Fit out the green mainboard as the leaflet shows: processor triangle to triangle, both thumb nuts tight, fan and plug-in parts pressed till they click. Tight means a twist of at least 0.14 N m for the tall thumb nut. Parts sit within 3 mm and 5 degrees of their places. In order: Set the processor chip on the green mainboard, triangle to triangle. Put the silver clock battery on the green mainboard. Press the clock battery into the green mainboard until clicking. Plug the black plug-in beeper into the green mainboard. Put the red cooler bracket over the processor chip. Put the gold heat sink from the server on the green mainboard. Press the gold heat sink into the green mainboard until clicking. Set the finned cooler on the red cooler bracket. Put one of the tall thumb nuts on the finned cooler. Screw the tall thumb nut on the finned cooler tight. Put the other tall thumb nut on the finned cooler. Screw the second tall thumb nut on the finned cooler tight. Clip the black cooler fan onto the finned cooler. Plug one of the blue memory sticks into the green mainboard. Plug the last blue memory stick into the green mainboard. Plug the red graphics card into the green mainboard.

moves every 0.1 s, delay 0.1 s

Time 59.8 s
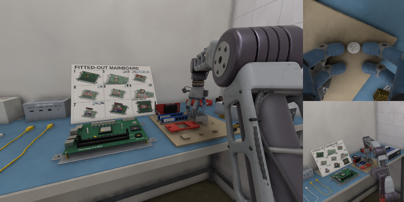C512 R558552404500600499572500569026t518479631i518521631m482521630r482479631e546492310 E481512

hold
hold
R500501500
R500503500
R500504500
R500500500
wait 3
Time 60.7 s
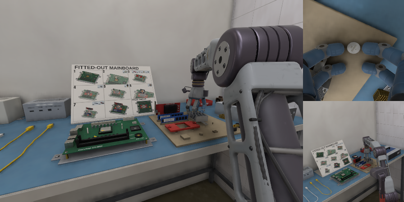C512 R558553404500600499572500569025t518479630i518521631m482521630r482479631e546492310 E481512

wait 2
Rt500503500i500498500m500498500r500502500
Rt500506500i500495500m500495500r500505500
R500501500
Ri500495500m500495500r500505500
R500502500t500502500i500495500m500495500r500505500
Rt500502500i500499500m500495500r500505500
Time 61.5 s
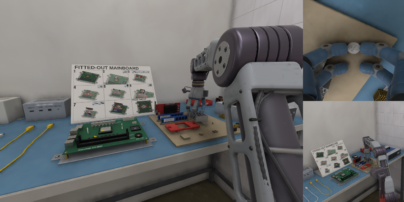C512 R558553404500600500572500569016t518485630i518516631m482516630r482484631e546492310 E481512

R500501500500499500500t500497500m500495500r500505500
Rm500495500r500505500
Rm500495500r500505500
Rm500495500r500505500
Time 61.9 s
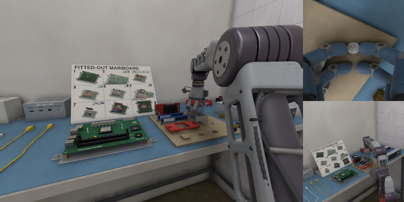C512 R558553404500600500572500570017t518483630i518516631m482510630r482490631e546492310 E481512

Rm500495500r500505500
R500502500t500503500i500498499m500499499r500502499
Rt500506499i500494498m500496497r500504497
R500501500i500494498m500496497r500505497
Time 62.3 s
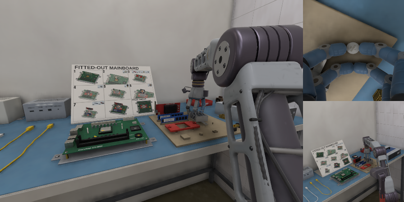C512 R558553404500600500572500570015t518484630i518515630m482506630r482493630e546492310 E481512

Ri500494498
hold
Rt500504498
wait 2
R501496500
R500489500
R498479498
